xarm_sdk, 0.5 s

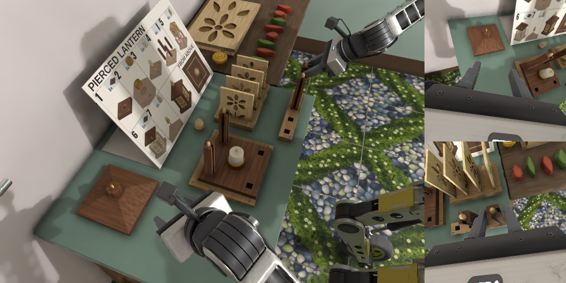R 426 -298 128, 68 -4 -73, -5 -100 0, 34. L 602 258 209, 62 -37 -70, -51 -86 0, 58. Base. Camera 451 463 746, 20 -56 -80, -95 -31 -2
right.set_servo_cartesian([426.2, -297.7, 127.9, 179.9, -43.1, -2.9])
right.set_gripper_position(262)
left.set_servo_cartesian([601.6, 258.4, 209.2, 179.9, -45.8, -30.7])
left.set_gripper_position(447)
base.move(0.0, 0.0, 0.0)

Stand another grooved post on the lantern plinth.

right.set_servo_cartesian([427.1, -297.1, 142.1, 179.9, -43.1, -2.9])
right.set_gripper_position(0)
